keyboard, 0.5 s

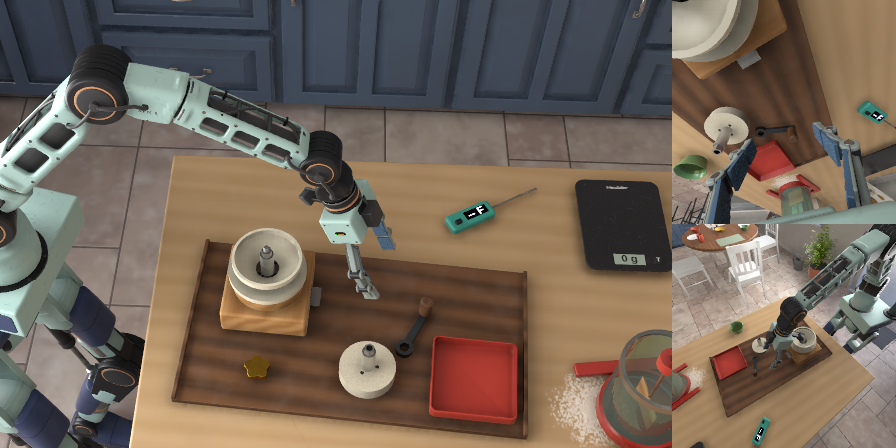R 110 1495 999, 37 92 -11, 30 -1 96, 96. Camera 2551, 2 81 59, 100 -2 0

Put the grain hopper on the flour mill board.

> a116 r30 w9 q8 z30
